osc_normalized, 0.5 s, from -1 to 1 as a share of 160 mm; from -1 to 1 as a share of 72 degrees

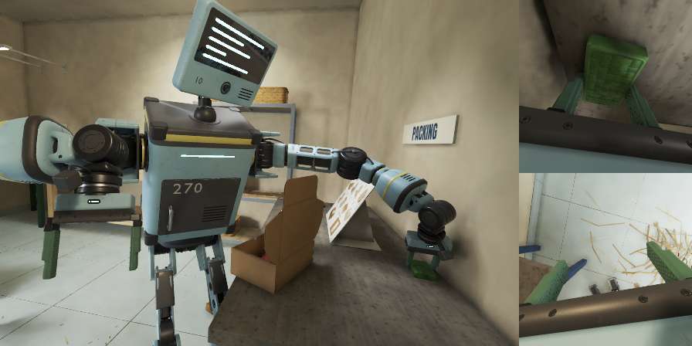R 436 -283 170, 33 -6 -94, -20 -98 -1, 110. L 508 611 19, -25 28 -93, -75 -67 0, 57. Base. Camera 909 -240 391, -86 49 -12, 49 87 5

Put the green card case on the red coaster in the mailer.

[0.000, 0.000, 0.000, 0.000, 0.000, 0.000, -1.00, -0.015, -0.015, 0.336, 0.000, 0.000, 0.000, 0.09, 0.000, 0.000, 0.000]
